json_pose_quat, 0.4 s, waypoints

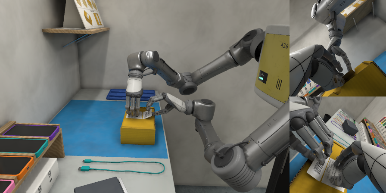R 627 -96 939, 1 0 -100, 10 100 0, 27, tips 15 29 135, 24 73 136, 6 71 135, -11 73 131. L 562 -93 948, 83 -1 -56, -56 9 -83, 15, tips 16 -33 135, 25 -65 135, 6 -65 135, -12 -66 131. Base. Camera 591 745 1316, 0 -94 -34, -100 -1 3
{"right": {"position": [0.627, -0.096, 0.939], "rotation": [0.004, 0.049, 0.999, 0.000], "gripper": 0.027, "thumb": [0.015, 0.029, 0.135], "index": [0.024, 0.073, 0.136], "middle": [0.006, 0.071, 0.135], "ring": [-0.011, 0.073, 0.131]}, "left": {"position": [0.562, -0.093, 0.948], "rotation": [0.344, -0.593, 0.654, -0.319], "gripper": 0.015, "thumb": [0.016, -0.033, 0.135], "index": [0.025, -0.065, 0.135], "middle": [0.006, -0.065, 0.135], "ring": [-0.012, -0.066, 0.131]}, "base": [0.000, 0.000, 0.000]}

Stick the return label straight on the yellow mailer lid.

{"right": {"position": [0.628, -0.097, 0.931], "rotation": [0.003, 0.050, 0.999, 0.000], "gripper": 0.029, "thumb": [0.014, 0.027, 0.135], "index": [0.024, 0.072, 0.135], "middle": [0.006, 0.072, 0.135], "ring": [-0.012, 0.073, 0.131]}, "left": {"position": [0.545, -0.094, 0.950], "gripper": 0.011, "thumb": [0.017, -0.038, 0.134], "index": [0.025, -0.064, 0.135]}}
